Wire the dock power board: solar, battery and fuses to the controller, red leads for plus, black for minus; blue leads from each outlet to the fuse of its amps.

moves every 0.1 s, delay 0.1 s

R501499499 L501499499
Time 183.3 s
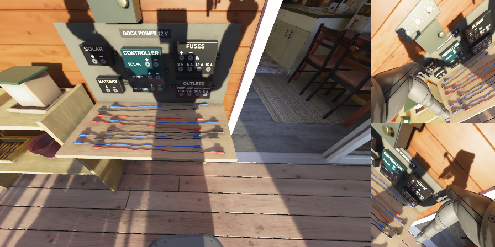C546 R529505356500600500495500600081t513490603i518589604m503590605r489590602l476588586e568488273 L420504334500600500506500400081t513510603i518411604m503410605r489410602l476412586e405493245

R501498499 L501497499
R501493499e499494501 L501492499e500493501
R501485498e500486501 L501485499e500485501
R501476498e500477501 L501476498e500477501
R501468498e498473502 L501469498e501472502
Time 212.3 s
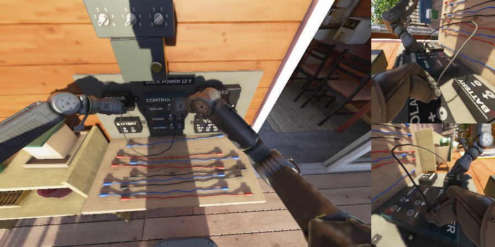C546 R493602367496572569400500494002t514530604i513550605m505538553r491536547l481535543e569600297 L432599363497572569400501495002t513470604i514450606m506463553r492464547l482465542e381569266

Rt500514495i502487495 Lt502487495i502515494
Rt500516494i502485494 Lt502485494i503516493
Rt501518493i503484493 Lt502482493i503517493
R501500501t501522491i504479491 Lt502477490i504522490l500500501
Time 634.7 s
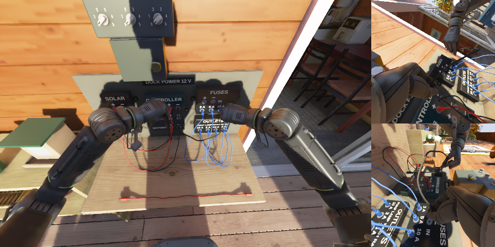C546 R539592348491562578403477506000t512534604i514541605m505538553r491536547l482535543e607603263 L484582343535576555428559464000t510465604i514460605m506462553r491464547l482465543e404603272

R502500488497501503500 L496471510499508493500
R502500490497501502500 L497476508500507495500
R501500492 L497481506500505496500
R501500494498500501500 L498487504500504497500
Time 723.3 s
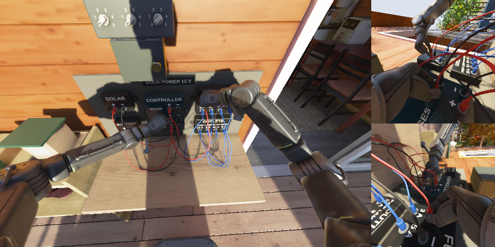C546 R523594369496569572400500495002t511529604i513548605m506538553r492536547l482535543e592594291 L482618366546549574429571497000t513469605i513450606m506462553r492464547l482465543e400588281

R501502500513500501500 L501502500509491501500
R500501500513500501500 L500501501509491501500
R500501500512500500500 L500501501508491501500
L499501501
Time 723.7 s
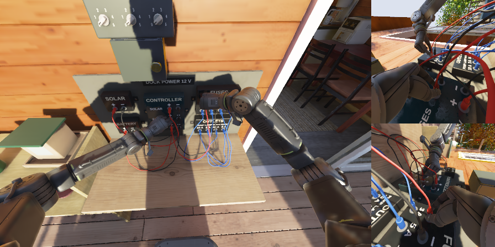C546 R523594369495559581400500495002t511529604i513548605m506538553r492536547l482535543e593596288 L483619366539543582429571497000t514469605i513450606m506462553r492464547l482465543e402596277

R501500501505500500500
Lt500479491
hold
R500499501
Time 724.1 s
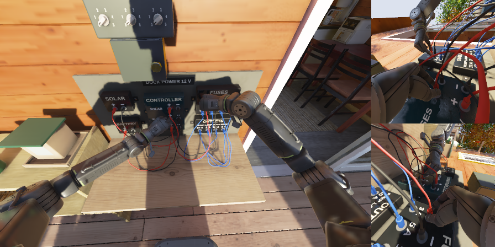C546 R523594369495555584400500494002t511529604i513548605m506538553r492536547l482535543e594598286 L483619366536540584429571496000t514469605i513450606m506462553r492464547l482465543e403601274

hold
Rt502524490i505476488 Lt501476489i505525489
R500499502t502526489i505475487 L498500503501500500500t501474488i505526487
R500499503t502526488i505474486 L498500503502501500500i505527486
R500499504503500500500 L498500504503500500500t501474487
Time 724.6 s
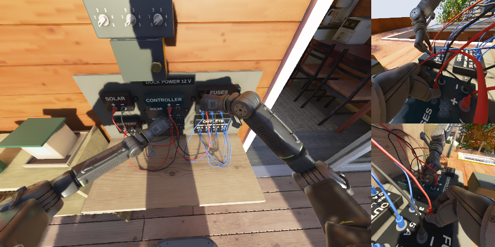C546 R523594369495555584400500494001t511529604i514547605m506538553r492536547l482535543e594598286 L482619366536540585429571497000t513469605i513450606m506462553r492464547l482465543e403601274

R500500504505500500500 L498501504504499500500
R500500503508500500500t504526488 L500501504506497500500i504527487
R500501503511500501500 L500501503507495501500
R499501502512500501500 L500501503508493501500
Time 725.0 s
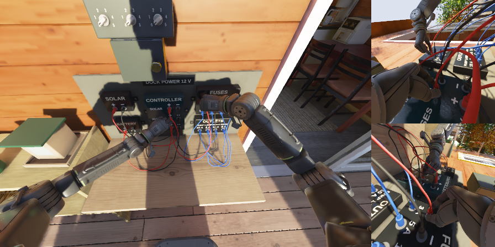C545 R523594370495551586400500494001t510529604i515547605m506538553r492536547l482535543e594598286 L482619367535536586429571499000t513469604i514450606m506462553r492464547l482465543e404601274

R500501502513500501500 L500501503509492501500
R500501502513500501500 L500501503508492500500
R500501502512500500500 L499501503507492500500
L498500503505494500500
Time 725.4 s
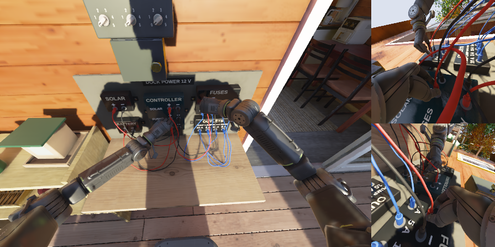C545 R523595370495539592400500494001t510529604i515547605m506538553r492536547l482535543e595601283 L483619367529529591429570500000t513468604i514449606m506462553r492464547l482465543e407607271

R500500502505501500500
hold
Rt506526489i504475487
R499499502501500500500
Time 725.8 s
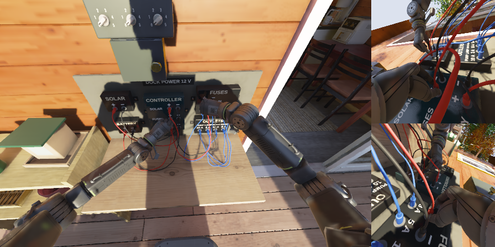C545 R523595370495534594400500495001t509529604i514547605m506538553r492536547l482535543e595603281 L482619367525526593429570499000t513468604i514449606m506462553r492464547l482465543e410611269

hold
R499499503t507530485i505472484 Lt502472486i506531483
R500499504t508532483i506471482 L498499505502500500500t502469484i506533481
R500499506t508533483i506470482 L497499506502501500500t502469483i506533480
R500499507500500500500 L497499508501503500500
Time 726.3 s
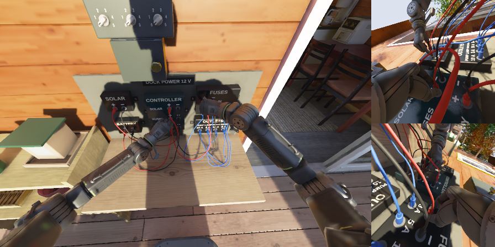C545 R523595370495534594400500495001t510529604i514547605m506538553r492536547l482535543e595603281 L483619367525526593429570500000t513468604i513449606m506462553r492464547l482465543e410610269

R499499508499500500500 L496499509500504500500
Li506533481
hold
hold
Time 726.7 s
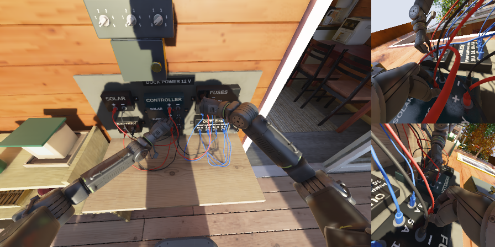C545 R523595371495535593400500494001t510529604i514547605m506538553r492536547l482535543e595602282 L482619368529525592429570503000t514468604i514450605m506462553r492464547l482465543e409608272

L498500507500500500500
hold
hold
R500500505
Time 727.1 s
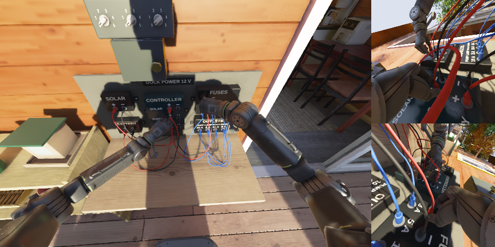C545 R523595371495535593400500494001t510529604i514547605m506538553r492536547l482535543e595602282 L482619368530526592429570503000t514468604i514450606m506462553r492464547l482465543e408607272

Rt509536480i507468480 L498500508501500500500t502466481i507535478
R500500506t509536479i507468479 L497500509502501500500t502465480i507536477
L497500510503502500500
R500501506 L497500511503503500500t504465479
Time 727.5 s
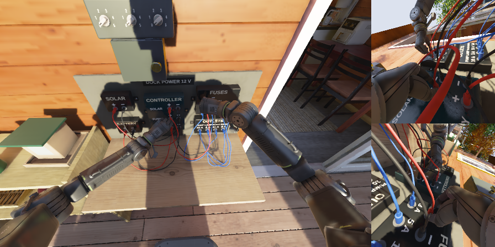C545 R523595372495535593400500494001t511529604i514547605m506538553r492536547l482535543e595602283 L482619369531524592429570505000t514468604i514450606m506462553r492464547l482465543e408606273

hold
R500501506
L498500507
hold
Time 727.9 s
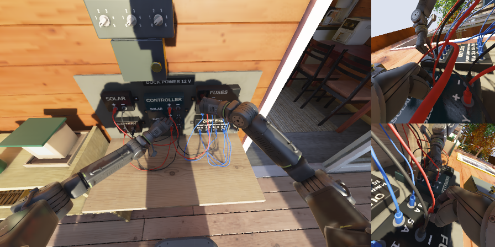C545 R523595372495535593400500494001t511529604i514547605m506538553r492536547l482535543e595602283 L482619370533523592429570508000t515467604i514449606m506462553r492464547l482465543e408605275

hold
R500501503t508534482i506469481 L500500504499498500500t502468482i507535480
R500501501t508530485i506472484 L501499501498497500500t501471485i506532483
R500500498t507528487i505474486 L502498499497496500500t501474487i506529485
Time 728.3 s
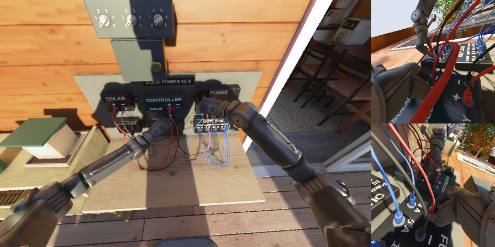C545 R523595371495535593400500494001t510529604i514547605m506538553r492536547l482535543e595602282 L482619369532523592429570507000t515467604i513449606m506462553r492464547l482465543e408605274

R499500496t507526488i504476487 L503497497t501476488i505528486
Rt507525489i504477489 L502497497498497500500t501476489i505526487
Rt507524490i504478490 L502497497t501477489i505525488
R500499497i503479490 Lt501477490i504524489
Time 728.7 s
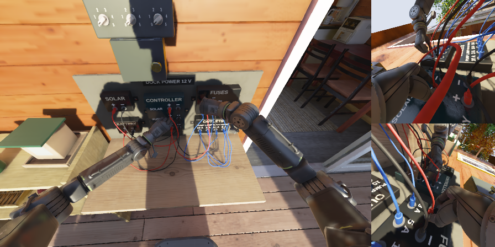C546 R523595370495535593400500495001t510529604i514547605m506538553r492536547l482535543e595602280 L482619368530526592429570503000t514469604i513450606m506462553r492464547l482465543e408607271

R500499497500500500500t507523491 Lt501477490
Ri504480490 Lt501477490i504523490
hold
Rt506518494i502485494 Lt500482493i502517493
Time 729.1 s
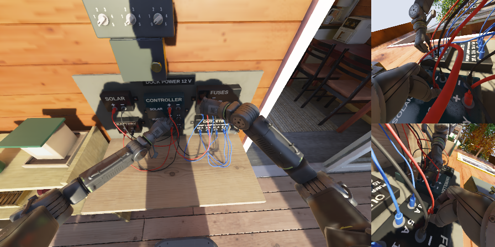C546 R523595369495536593400500495002t510528604i513547605m506538553r492536547l482535543e596602280 L483619367529526592429570503001t514470605i514450606m506462553r492464547l482465543e408607270

R500498498t502506498i501495498 Lt500494498i501506498
Rt500500499i501501500 L499499498t500501500i501499500
R501495497t500499500i501501500 L498498497t500501500i501498500
R501492494t500499500i500501500 L495497494t500501500i500498500
R504485485t500498500i500502500 L489494485t500501500i500498500
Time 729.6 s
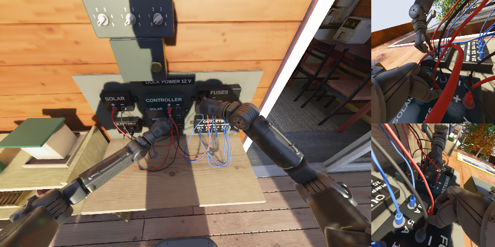C546 R523594369495536593400500495005t510526604i514550606m506538553r492536547l482535543e596602280 L482618367529526592429570503004t514472605i514448606m506462553r492464547l482465543e408607269

R507480474t501495500i500506500m500500501r500499501l500500501e511498491 L482491475t500506500i500495500m500500501r500501501l500501501
R516479462i499507500m500499504r500498503l500499503e521496481 L475489463i499495500m500501505e469493470
R524481453t502497500m500500505r500499505 L470488455i499497500m500500505r500502505l500502504e464490462
R536488451m500500505r500499503l501499504 L468487449t499502500m500500505r500501504l500501503
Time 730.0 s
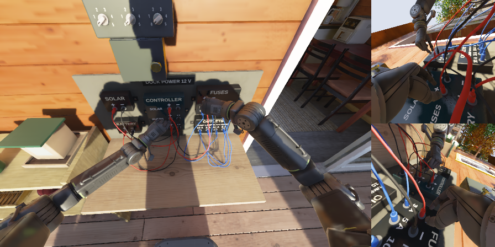C546 R524590363495535593400500495011t511522604i514554606m506537554r492535548l482534544e599602277 L478616361529526592429570502010t513476605i514444606m506463555r492464547l481466543e403607264

R544494452t501500500r500500502 L467486446m499500505r499500504
R551501456r500500502l500499503 L467486445m500501503r500501504l501500504
R553506459m499500502l500499502 L467486446m500500503r500501504
R550509465r500500502 L469488450l501501502
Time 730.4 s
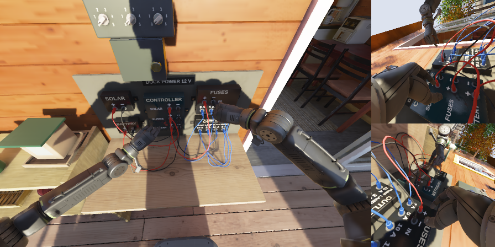C546 R537587349495535593400499495013t512521604i513557606m506537559r492534552l482533548e613596264 L468613346529526592429570502012t513478605i513443606m505464561r491466553l482467547e391603250

R545509470m500500502r500500502l500500501e539437447 L472490456l500500501
R539509474t501501500e527445454 L474491461
R534509477m500500501r500500502e517460458 L476492465
R530508480m500500501r500500501 L479493469t500500499
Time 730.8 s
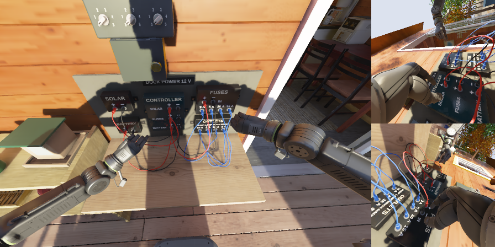C546 R551590340495535593400499495013t512522604i513557606m505537561r492534554l482533550e626578246 L459610332529526592429570502013t513478605i513443606m506463562r492466555l482467550e382594239

R523505485 L484495477
R517503490 L490496485
L495498492
R506501497
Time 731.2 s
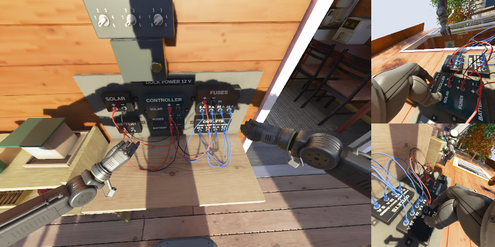C546 R559592335494535593400499494012t513522604i513557606m505537562r492534555l482533550e628573236 L453608324529526592429570503013t513478604i513443606m506463562r492466555l482467550e377584233

hold
hold
hold
hold
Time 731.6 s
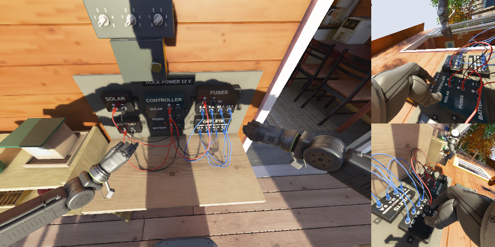C546 R560593334495535593400500495012t513522604i513557606m505537562r492534555l482533550e628573235 L453608324529526592429570503013t513478604i513443606m506463562r492466555l482467550e377584233

hold
hold
hold
hold
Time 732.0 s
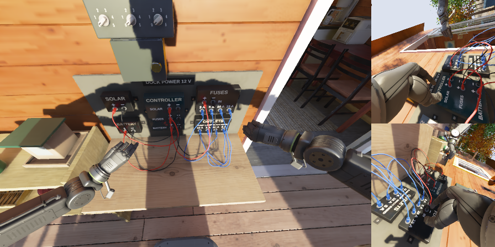C546 R560593334495535593400500495012t513522604i513557606m505537562r492534555l482533550e628573235 L453608324529526592429570503013t513478604i513443606m506463562r492466555l482467550e377584233

hold
hold
hold
hold
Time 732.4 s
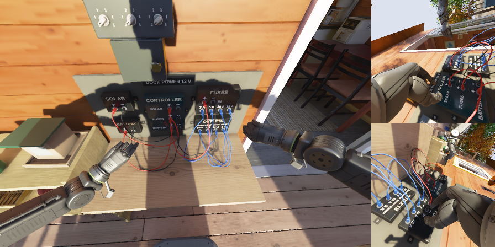C546 R560592334495535593400500495012t513522604i513557606m505537562r492534555l482533550e628573235 L453608324529526592429570503013t513478604i513443606m506463562r492466555l482467550e377584233

done
